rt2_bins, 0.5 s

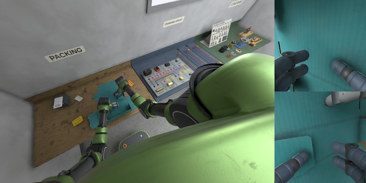R 569 -56 55, 1 57 -82, 1 82 57, 32, tips 0 -25 146, 12 24 146, -12 24 147. L 486 8 31, 8 -49 -87, 6 87 -49, 33, tips 0 26 145, 12 -24 147, -12 -24 147. Base. Camera 89 -32 920, 44 -24 -87, -48 -88 0

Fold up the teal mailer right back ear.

0 130 94 156 117 123 128 191 128 127 128 128 128 128 128 128 128 128 128 128 128 128 128 152 128 127 129 128 128 128 128 128 128 128 128 128
